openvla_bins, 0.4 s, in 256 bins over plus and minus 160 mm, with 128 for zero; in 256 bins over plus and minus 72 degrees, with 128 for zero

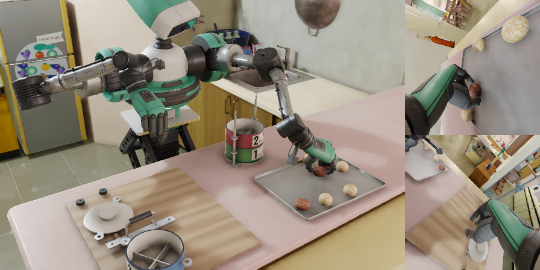R -127 3 1103, 0 89 46, 67 34 -66, 13, tips 15 27 124, 15 66 125, 6 43 74, -10 40 66, -22 39 60. L 377 114 1271, 13 61 79, -96 -11 24, 24, tips 15 -20 125, 15 -74 125, 7 -44 74, -9 -40 66, -21 -39 59. Base. Camera 701, -1 -89 -45

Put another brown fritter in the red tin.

128 128 128 128 128 128 32 128 128 128 128 128 128 128 128 128 128 128 128 128 128 128 123 111 123 128 126 127 54 128 128 128 128 128 128 128 128 126 127 128 127 128 128 127 128 128 128
